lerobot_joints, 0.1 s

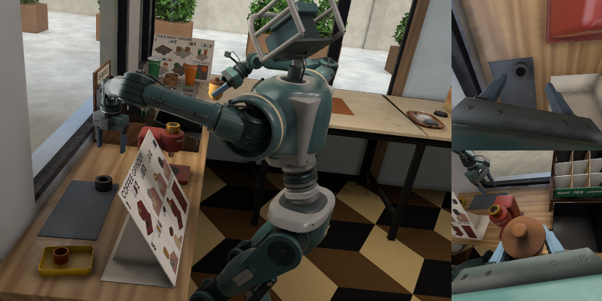R joints -15 96 23 129 103 -43 -6, 431 -244 306, 54 54 -64, 70 -71 0, 57. L joints 104 25 -120 70 -68 72 139, 571 179 161, 0 -1 -100, -98 -20 0, 80. Torso joints 367. Base. Camera -373 1207 794, 40 -82 -41, -87 -48 11
{"right_j1.pos": -15.1, "right_j2.pos": 95.7, "right_j3.pos": 22.7, "right_j4.pos": 128.9, "right_j5.pos": 103.2, "right_j6.pos": -42.6, "right_j7.pos": -5.7, "right_grip.pos": 52, "left_j1.pos": 104.0, "left_j2.pos": 24.9, "left_j3.pos": -120.4, "left_j4.pos": 69.7, "left_j5.pos": -68.1, "left_j6.pos": 72.1, "left_j7.pos": 139.2, "left_grip.pos": 72, "t1.pos": 367.2, "forward.pos": 0.0, "left.pos": 0.0, "turn_left.pos": 0.0}

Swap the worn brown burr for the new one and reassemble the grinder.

{"right_j1.pos": -15.0, "right_j2.pos": 95.7, "right_j3.pos": 22.7, "right_j4.pos": 128.8, "right_j5.pos": 103.2, "right_j6.pos": -42.6, "right_j7.pos": -5.7, "right_grip.pos": 38, "left_j1.pos": 98.6, "left_j2.pos": 25.3, "left_j3.pos": -121.5, "left_j4.pos": 66.0, "left_j5.pos": -70.1, "left_j6.pos": 68.0, "left_j7.pos": 136.0, "left_grip.pos": 72, "t1.pos": 367.2, "forward.pos": 0.0, "left.pos": -0.1, "turn_left.pos": 0.0}
